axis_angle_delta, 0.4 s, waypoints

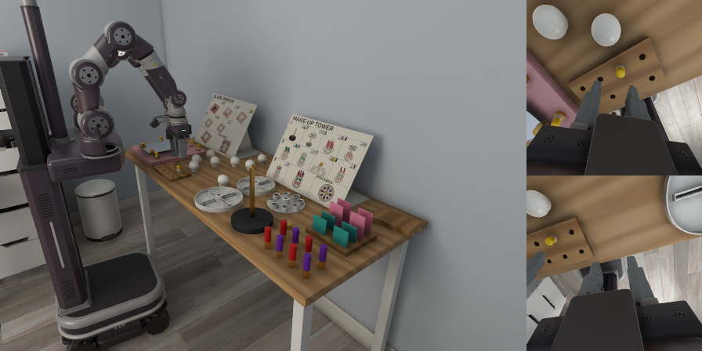R 348 -172 144, 0 1 -100, 4 -100 -1, 36. L 368 -22 99, -1 1 -100, -52 -85 -1, 36. Base. Camera -4 -1439 600, 46 79 -40, 87 -50 1

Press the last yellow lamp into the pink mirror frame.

right position: 0.2 -1.2 -1.4; rotation: -0.27 -0.09 -0.96 2.0
left position: 0.0 -1.5 -2.9; rotation: -0.17 -0.04 -0.98 4.3
base: 0.0 0.0 0.0
